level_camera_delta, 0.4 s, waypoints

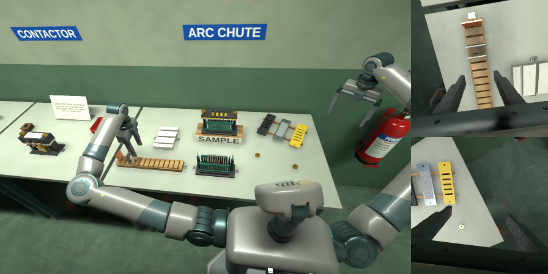R 611 646 696, 0 100 0, 73 0 -68, 128. L -403 786 668, 1 100 0, 13 0 99, 66. Base. Camera 923, -4 73 68, 100 6 0

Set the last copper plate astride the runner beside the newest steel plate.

R500500500 L380504517500500502500 B500500500
